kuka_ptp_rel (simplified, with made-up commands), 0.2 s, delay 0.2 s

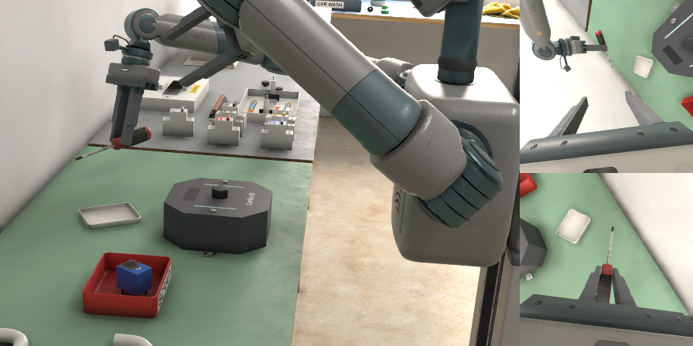R joints 92 49 -80 77 -77 86 -23, 716 -332 942, 12 34 -93, 79 -60 -12, 27. L joints 129 6 -90 115 -108 83 -14, 550 -133 1179, 79 -21 -57, -40 53 -75, 89. Torso joints 588. Base. Camera 276 1380 1512, 7 -94 -34, -99 -9 5

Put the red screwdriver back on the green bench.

R: PTP_REL {A1 -2.87, A2 0.85, A3 0.41, A4 -0.42, A5 -0.51, A6 -2.54, A7 -7.04}
R: GRIP(0.0)
